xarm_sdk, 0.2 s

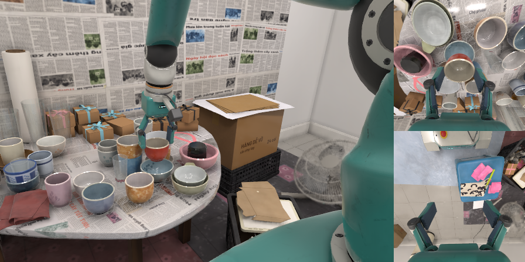R 439 10 666, 0 0 -100, 0 100 0, 96. L 153 722 503, 2 13 -99, -99 13 0, 64. Camera -156 153 803, 56 73 -38, 80 -59 5
right.set_servo_cartesian([438.7, 9.6, 666.0, 180.0, -0.1, -180.0])
right.set_gripper_position(850)
left.set_servo_cartesian([152.5, 721.7, 503.2, -180.0, 7.7, -97.7])
left.set_gripper_position(568)

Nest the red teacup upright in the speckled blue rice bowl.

left.set_servo_cartesian([152.6, 721.3, 489.3, -180.0, 7.7, -97.8])
left.set_gripper_position(487)
